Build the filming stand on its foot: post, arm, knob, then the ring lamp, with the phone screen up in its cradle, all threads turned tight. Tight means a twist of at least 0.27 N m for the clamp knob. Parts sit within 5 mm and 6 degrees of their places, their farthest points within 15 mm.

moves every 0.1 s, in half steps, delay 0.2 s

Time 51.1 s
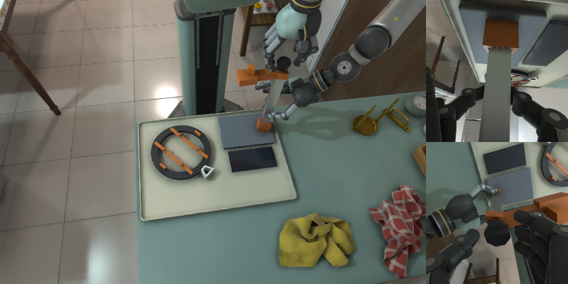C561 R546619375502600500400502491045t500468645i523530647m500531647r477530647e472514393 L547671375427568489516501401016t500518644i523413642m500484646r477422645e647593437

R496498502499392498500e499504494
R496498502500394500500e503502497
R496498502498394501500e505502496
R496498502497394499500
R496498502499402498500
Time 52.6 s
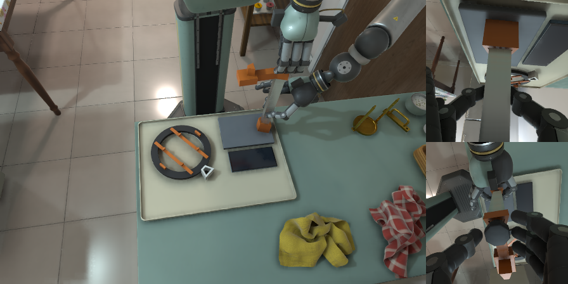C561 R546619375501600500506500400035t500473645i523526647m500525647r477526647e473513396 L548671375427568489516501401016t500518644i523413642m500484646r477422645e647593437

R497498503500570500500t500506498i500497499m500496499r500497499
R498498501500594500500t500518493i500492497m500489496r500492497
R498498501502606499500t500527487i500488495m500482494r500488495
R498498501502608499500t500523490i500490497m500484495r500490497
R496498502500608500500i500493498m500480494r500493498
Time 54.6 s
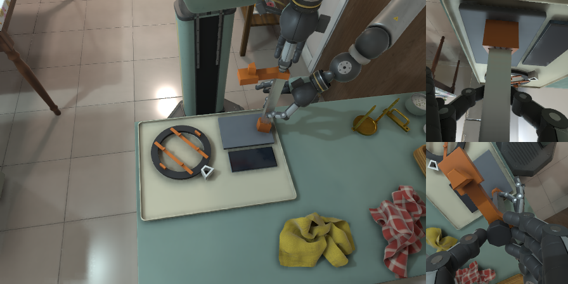C561 R546620375502600500544499590029t500479645i523516645m500525647r477517645e470532371 L548671375427568489516501401016t500518644i523413642m500484646r477422645e647593437

R497498503502606499500t500507498i500501500m500490497e499496503
R494498502500608500500e502494506
R496500502500608500500t500506498m500489497r500500501e504502498
R496500502500608500500m500488497e504506494
R498500501502608499500t500507498e502502499
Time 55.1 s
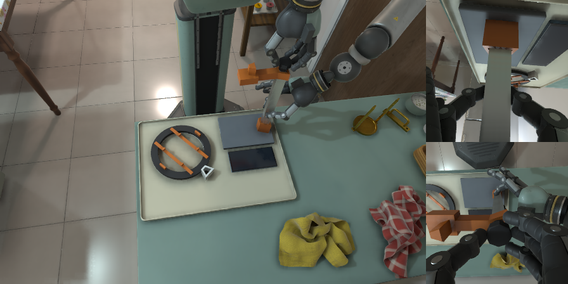C561 R546620375501600500600499510029t500479645i523517646m500525647r477517645e471531371 L548671375427568489516501401016t500518644i523413642m500484646r477422645e647593437

R498498501502600499500
R496498502500562500500t500507498m500489497
R497500503500522500500m500490498
Rt500506499 Lt500488495m500517493
hold
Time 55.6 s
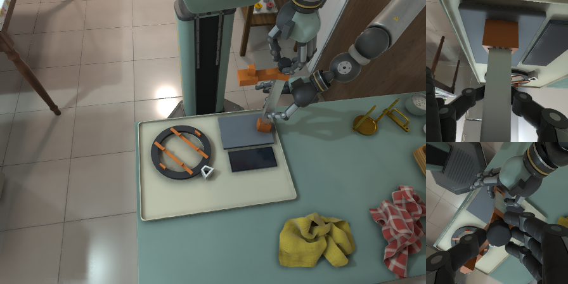C561 R546620375501600500577499437029t500478645i523517646m500525647r477517646e471533370 L548671375427568489516501401016t500518644i523413642m500485646r477422645e647593437

Rt500504499m500493498
R496500502500498500500t500501499m500498499
R496500502500496500500t500500499m500501500
R496500502500490500500t500499500i500501500r500501500
R496498502500482500500t500499500i500502500m500501500r500502500
R496498502500466500500t500499500m500501500e499490509
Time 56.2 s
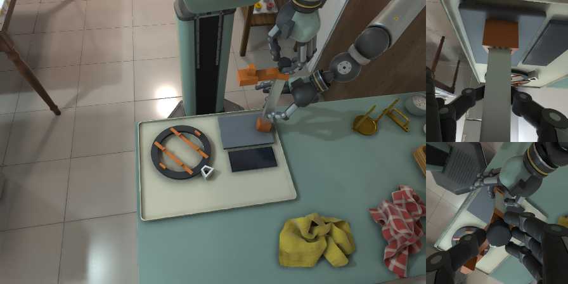C561 R546620375501600500578499437031t500477645i523517646m500526647r477517646e471533370 L548671375427568489516501401016t500518644i523413642m500484646r477422645e647593437

R498498501499448498500t500497500i500504500m500503500r500504500
R499498503499424498500t500492500i500508501m500506500r500509501
R498498501499404498500t500491500i500510501r500511501e501482517
R496498502498396501500t500493500i500509501m500503499
R496498502498396501500m500500499
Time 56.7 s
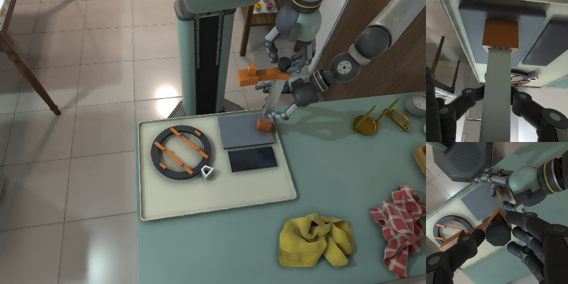C561 R546620375502600500597499474037t500474645i523521646m500529648r477521646e470530372 L548671375427568489516501401016t500518644i523413642m500484646r477422645e647593437

R497500503499394498500t500499500e502480521
R499498503499394498500m500499500
R496498502500394500500i500501500r500501500
R496500502500394500500e504482524
R496498502497396499500
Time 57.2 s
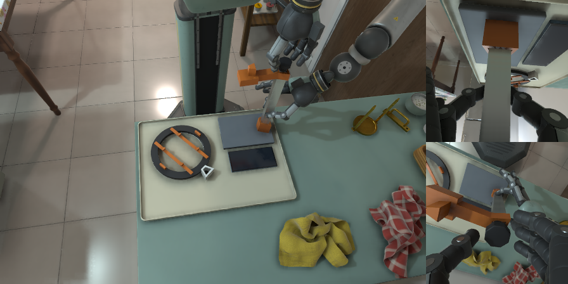C561 R546620375502600500574499567045t500468645i523529647m500531647r477529647e471524378 L548671375427568489516501401016t500518644i523413642m500484646r477422645e647593437

R497498503497394499500
R497498503500394500500e507482525
R496498502500394500500
R496498502499394498500
R496500502499396498500e508484529
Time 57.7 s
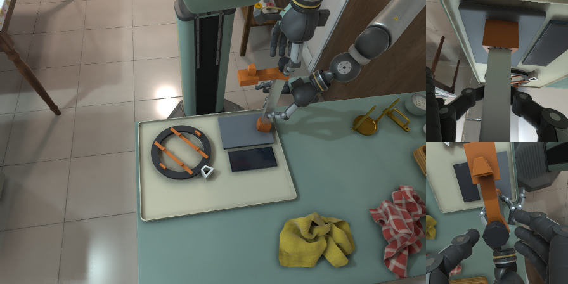C561 R546620375501600500484500599045t500468645i523530647m500531647r477530647e471519385 L548671375427568489516501401016t500518644i523413642m500484646r477422645e647593437

R496498502497394499500
R496498502497394499500e508492518
R496498502500394500500
R498498501500396500500e504502498
R498498501497396499500e502504495
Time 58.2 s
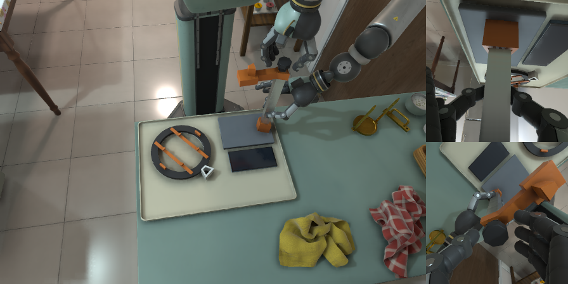C561 R546620375501600500408501539045t500468645i523530647m500531647r477530647e473515393 L548671375427568489516501401016t500518644i523413642m500484646r477422645e647593437

R496500502499394498500e500504496
R496498502500394500500e500502496
R496498502498394501500e504500498
R498498501497394499500e501502497
R498498501499394498500e501502497
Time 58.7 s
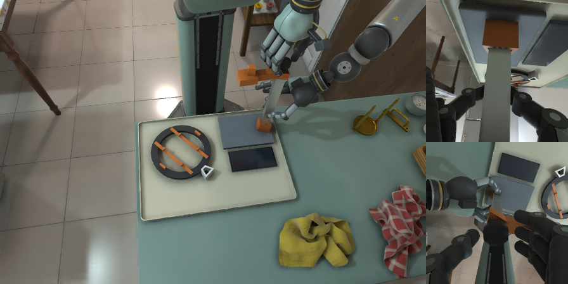C561 R546620375501600500417501444045t500468645i523530647m500531647r477530647e473515393 L547671375427568489516501401016t500518644i523413642m500484646r477422645e647593437

R498498501499394498500e501502497
R498498501497402499500
R496500502498440501500
R497498503500476500500
hold
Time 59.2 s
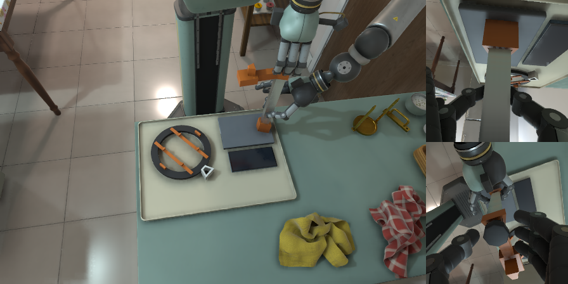C561 R546620375502600500499500400045t500468645i523530647m500531647r477530647e473514394 L547671375427568489516501401016t500518644i523413642m500484646r477422645e647593437

hold
R496500502500504500500t500502500i500498500m500498500r500498500
R496500502500506500500t500506500i500495500m500494500r500494500
R498498501500506500500t500509500i500491500m500491500r500491500
R498498501500510500500t500505500i500495500m500494500r500495500
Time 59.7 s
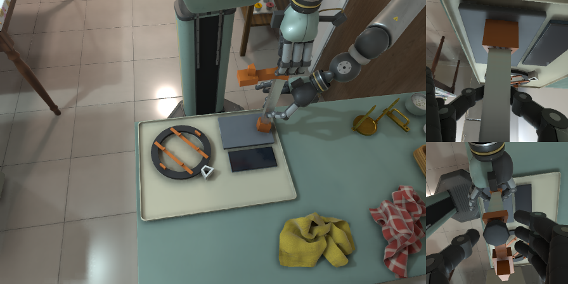C561 R546620375502600500509500400045t500468645i523530647m500530647r477530647e473514395 L547671375427568489516501401016t500518644i523413642m500484646r477422645e647593437

R497498503500524500500t500506500i500495500m500494500r500495500
R497498503500544500500t500503499i500499499m500498499r500498499
R497498503500572500500t500515495i500493498m500492498r500492498
R494500502500596500500t500526489i500487496m500485495r500487496
R496500502500606500500t500530486i500486495m500482494r500486495
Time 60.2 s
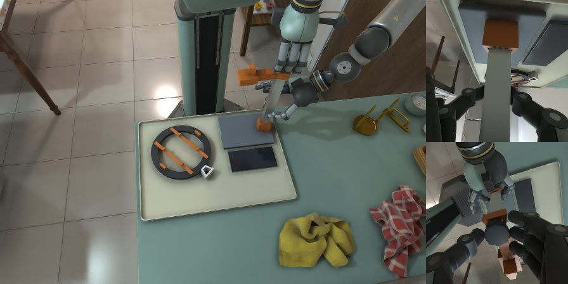C561 R546620375502600500489500401031t500475645i523522647m500523647r477522647e473515393 L548671375427568489516501401016t500518644i523413642m500484646r477422645e647593437

R497498503500606500500t500527487i500488496m500479493r500488496
R497498503500606500500t500521491i500494499m500480495r500495499
R497498503500608500500t500515494i500499501m500481495r500501501
R495498504500608500500t500511496i500502501m500484496r500506502e503518477
R495498504502608499500t500507498i500504502m500486497r500507503
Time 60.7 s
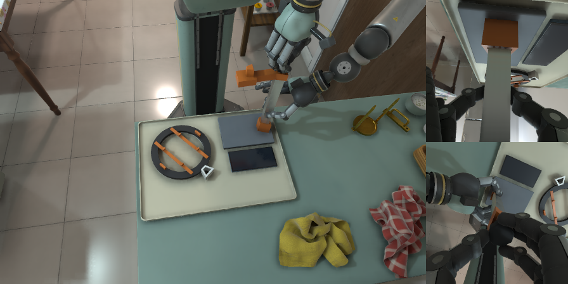C561 R546620375501600499413500451027t500482643i523510643m500527647r477507642e472519385 L547671375427568489516501401016t500518644i523413642m500484646r477422645e647593437

R498498505502608499500t500504499i500505502m500488498r500508503
R497498503500608500500t500502499i500507502m500489498r500505502
R499500503500610500500t500502499m500490498r500503501
R501500502500606500500t500501500i500504501m500491498r500503501e505520481
R498500501500606500500t500503499m500490497r500502500
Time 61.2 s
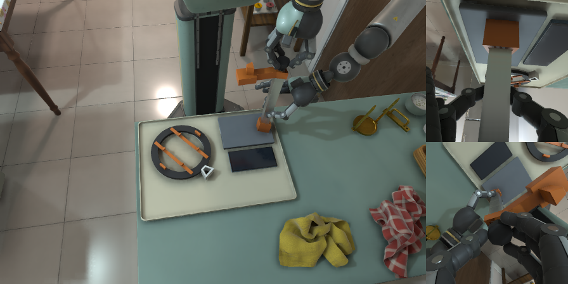C561 R546620375500600500413500549029t500480645i523514645m500526648r477515645e472525378 L547671376427568489516501401016t500518644i523413642m500484646r477422645e647593437

R498500501500606500500t500506499i500499500m500488497r500499500
R498500501502608499500t500508498
R498500501502608499500t500509497i500497499m500488497r500497499e502510490
R497500499500608500500e503500501
R498500501501608502500t500507498i500499500m500491498r500499500e503506497
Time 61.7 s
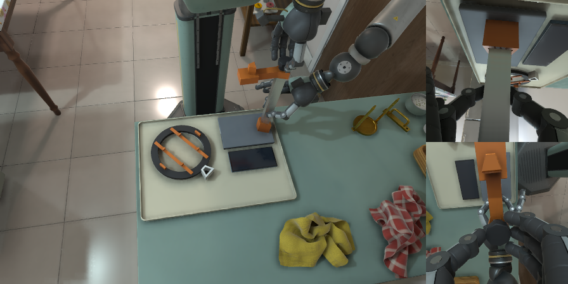C561 R547620375500600501496499600029t500478645i523517646m500524647r477516646e472531372 L548671376427568489516501401016t500518644i523413642m500484646r477422645e647593437

R498500501500606500500t500506498i500501500r500501500e501504497
R497500499500606500500
R496500500500608500500t500505499e497502497
R496500500502610499500e497500499
R494500501500608500500t500506498m500488497e497500499
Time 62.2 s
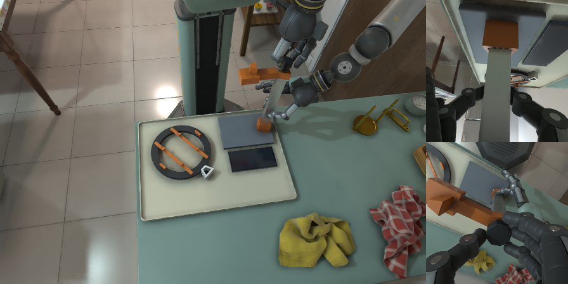C561 R547620375500600501582499557029t500478645i523516645m500525647r477515645e472532371 L548671375427568489516501401016t500518644i523413642m500484646r477422645e647593437

R494500501500608500500t500507498i500499500e498502496
R496500502500606500500m500489497
R496500502500602500500
R496500502500564500500e501512491
hold
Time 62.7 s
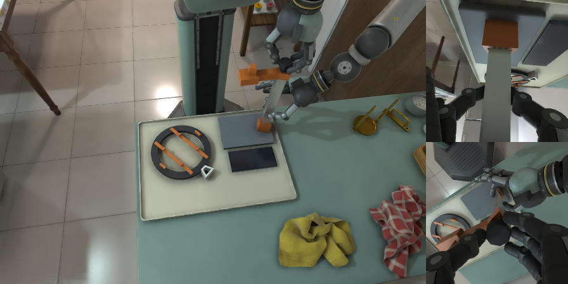C561 R546620375501600501592499460029t500478645i523516645m500524647r477516645e471533370 L548671375427568489516501401016t500518644i523413642m500484646r477422645e647593437

hold
hold
R498500501500498500500t500505499i500501500m500493498
R498500501500496500500t500502499i500501500m500498499
R496500502500490500500t500499500m500501500
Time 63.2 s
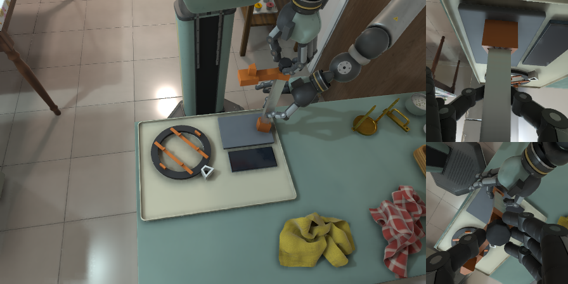C561 R546620375502600501577499436029t500478645i523516645m500524647r477516645e471534369 L548671375427568489516501401016t500518644i523413642m500484646r477422645e647593437

R496500502500480500500r500501500
R498498501499466498500t500499500i500501500r500502500
R499498503499448498500t500499500i500502500m500501500
R499498503500424500500t500497500i500504500m500503500r500504500e504484514
R499498503500406500500t500493500i500509501m500506500r500509501
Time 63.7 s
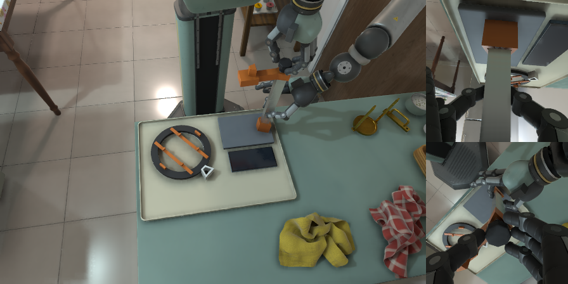C561 R547620375502600501589499454032t500476645i523517645m500526647r477517645e471534369 L548671375427568489516501401016t500518644i523413642m500484646r477422645e647593437

R499498503499398498500t500490500i500511501m500506500r500511501
R497498503499394498500t500493500i500510501m500503499r500510501e503478523
R497498503498392501500t500497500
R497498503498392501500
R497498503499394498500e504480524
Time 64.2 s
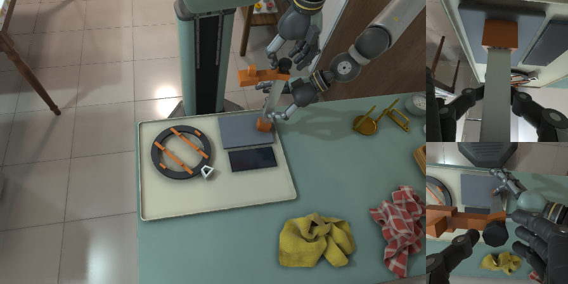C561 R547620375501600501591499542046t500468645i523528646m500531647r477528646e471529374 L547671375427568489516501401016t500518644i523413642m500484646r477422645e647593437

R497498503499394498500
R495498504499394498500
R495498504500394500500e505480528
R496498502500394500500
R496498502499394498500
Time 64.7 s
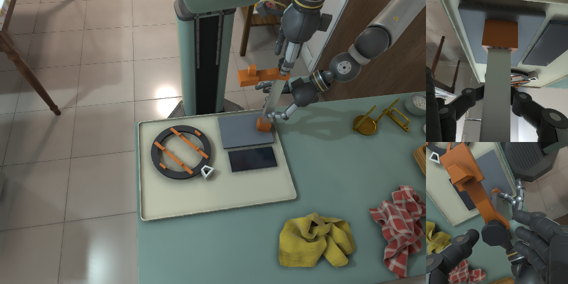C561 R547620375501600501513499599046t500468645i523530646m500531646r477530646e472523381 L547671375427568489516501401016t500518644i523413642m500484646r477422645e647593437

R494500502499394498500e505482528
R494500502500396500500
R496498502500394500500
R498498501499392498500
R496498502499394498500
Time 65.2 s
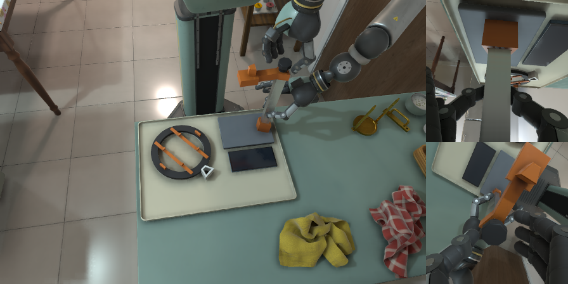C561 R546620375500600500424500565046t500468645i523530646m500531646r477530646e473517389 L547671375427568489516501401016t500518644i523413642m500484646r477422645e647593437

R496498502499394498500e504492514
R496498502499394498500e500500500
R496498500500394500500e501502497
R496498500500394500500e501502497
R498498501499394498500e500502496
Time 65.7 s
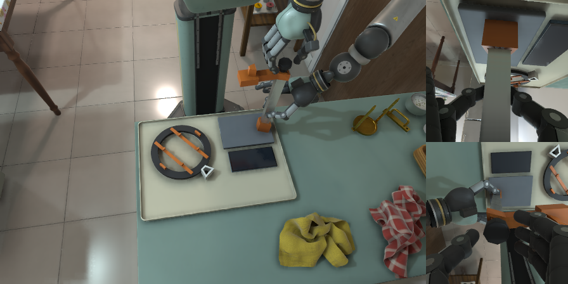C561 R546620375501600500404501471046t500468645i523530646m500531646r477530646e474514394 L547671375427568489516501401016t500518644i523413642m500484646r477422645e647593437

R499498503499396498500e502502499
R496498502500394500500e503504497
R496498502498392501500
R498498501499400498500
R499498503500438500500
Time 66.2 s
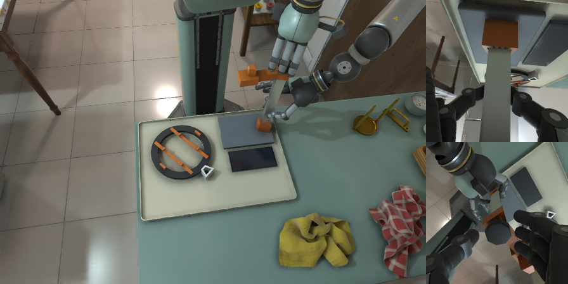C561 R546620375501600500472500404046t500468645i523530646m500531646r477530646e473515394 L548671375427568489516501401016t500518644i523413642m500484646r477422645e647594437

R496498502500478500500
hold
hold
R496500502500504500500t500502500i500499500m500498500r500499500
R497500503500506500500t500506500i500495500m500495500r500495500
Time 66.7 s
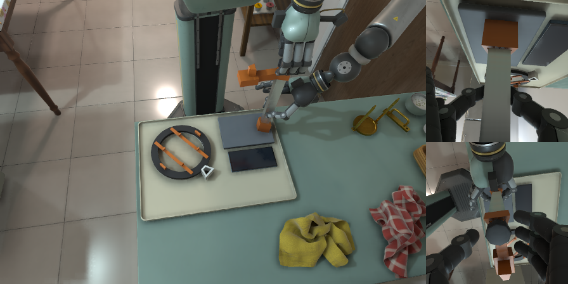C561 R546619375501600500510500401046t500468645i523530646m500531646r477530646e474513397 L548671375427568489516501401016t500518644i523413642m500484646r477422645e647594437

R499498503500506500500t500509500i500492500m500492500r500492500
R499498503500510500500t500506500i500496500m500490500r500496500
R496498502500526500500t500506500i500496500m500495500r500496500
R496498502500544500500t500502500i500499500m500499500r500499500
R498500501500570500500t500510497i500496499m500496499r500496499
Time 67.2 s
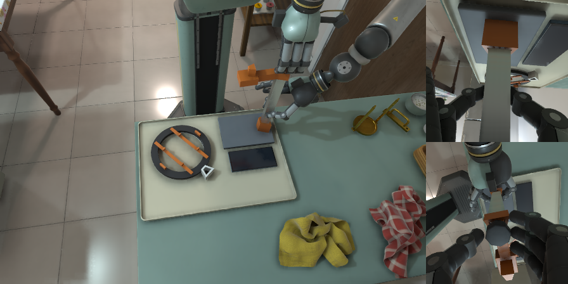C561 R547620375501600500502500400032t500474645i523524646m500524647r477524646e474513396 L548671375427568489516501401016t500518644i523413642m500484646r477422645e647594437

R499500503500594500500t500521491i500490497m500489496r500490497
R499500503501604502500t500529486i500485495m500484494r500486495
R498498501501606502500t500521490i500490497m500485495r500490497
R498498501501606502500t500521491i500493498m500479494r500491498
R496498502501608502500m500477493r500490498
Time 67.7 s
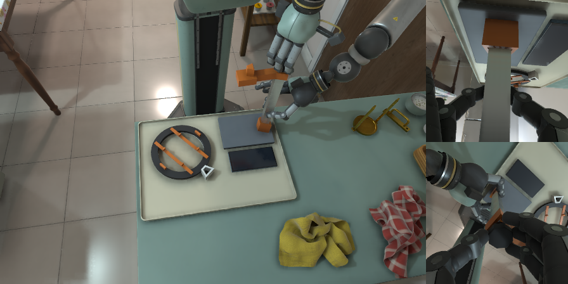C561 R547620375500600500431501428027t500482643i523513643m500526647r477517644e473517389 L547671375427568489516501401016t500518644i523413642m500484646r477422645e647594437

R496496502500610500500t500518493m500478494r500491498
R498498501500608500500t500516494i500501501m500481495r500493498
R498498501501608502500t500514495i500503502m500485497r500495499e502520475
R498498501501608502500t500511496i500504502m500487497r500497499
R498498501500608500500t500509497i500505502m500488497r500498499
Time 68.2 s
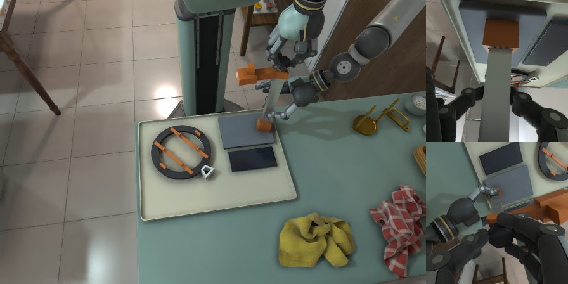C561 R547620374500600502402499520027t500482644i523509642m500526647r477516645e472523381 L547671376427568489516501401016t500518644i523413642m500484646r477422645e647593437

R496498500500608500500t500506498i500505501m500489497r500498499
R496498500501608502500t500504499m500490498r500499500e500522478
R496498500501608502500t500504499i500503501r500499500
R496500502499608503500t500504499i500502501m500487497
R496500502499610503500
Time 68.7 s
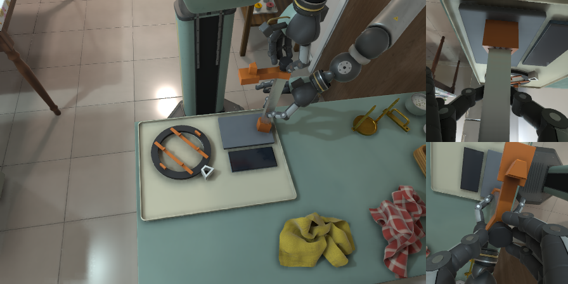C561 R547620374500600503465498594028t500480644i523515645m500526647r477517646e472529374 L548671375427568489516501401016t500518644i523413642m500484646r477422645e647593437

R494500502500608500500m500490498e497506493
R494500502500606500500t500504499i500501500m500492498r500500499e495500498
R494500502501608502500t500503499e498500501
R496500502501608502500i500501500r500501500e499502498
R496500502500608500500m500490497e500504496
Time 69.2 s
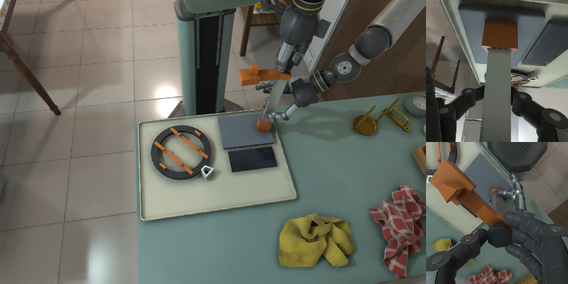C561 R546620374501600502561497579028t500480645i523517645m500525647r477517645e471532370 L548671375427568489516501401016t500518644i523413642m500485646r477422645e647593437

R497500503500608500500t500506498i500499500m500489497r500499500e499500498
R495500504501608502500t500507498
R495500504501608502500t500509497i500498499m500489497e503500501
R497500503500608500500t500507498i500499500e501498502
R497498503500600500500t500508498r500498500
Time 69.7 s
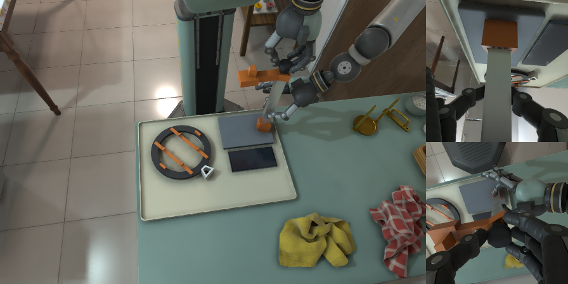C561 R546620375502600502599499489028t500479645i523517645m500525647r477517645e471533370 L547671375427568489516501401016t500518644i523413642m500485646r477422645e647593437

R496498502500562500500
R498500501500522500500t500507498
Rt500505499i500501500m500490498r500501500
Rm500492498
Rt500504499m500494499r500501500
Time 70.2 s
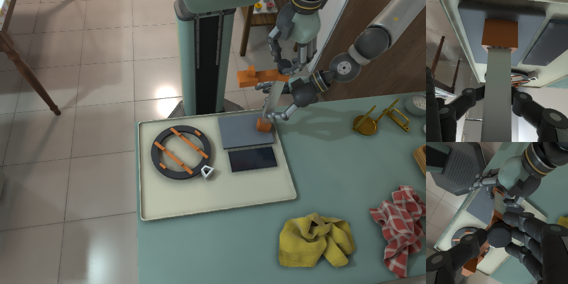C561 R546620375502600501577499436028t500479645i523516645m500525647r477517645e471534369 L547671375427568489516501401016t500518644i523413642m500485646r477422645e647593437

R496500502500498500500t500501500i500499500m500498500r500499500
R496500502500496500500t500500499i500499500m500501500
R496500502500490500500t500499500i500501500r500501500
R496500502500482500500m500501500
R496500502499466498500t500499500i500502500r500502500
R498498501499448498500t500497500i500504500m500503500r500504500e498488510
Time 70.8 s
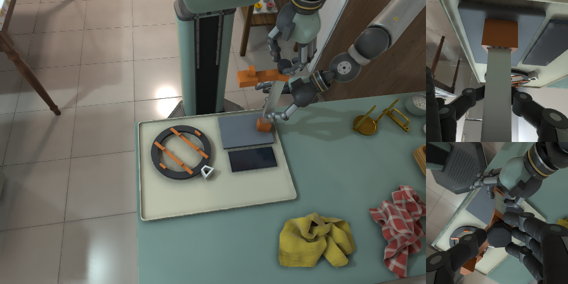C561 R546620375501600501581499441031t500478645i523517645m500526647r477517645e471534369 L547671375427568489516501401016t500518644i523413642m500485646r477422645e647593437

R498498501499424498500t500492500i500509501m500507500r500508501
R498498501499404498500t500490500i500511501m500508499r500510501
R496498502500396500500t500492500i500509501m500505499r500509501e502480519
R498498501500396500500t500496500m500501499
R499498503499396498500i500503500m500498500
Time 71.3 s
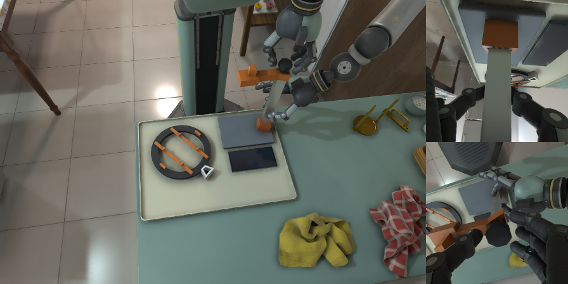C561 R546620374502600502600498504045t500471645i523526646m500533647r477526646e470531372 L548671375427568489516501401016t500518644i523413642m500485646r477422645e647593437

R498498501499394498500m500497500r500502500e503480523
R498498501499394498500
R499498503499392498500e507478527
R499498503499394498500
R499498503499394498500
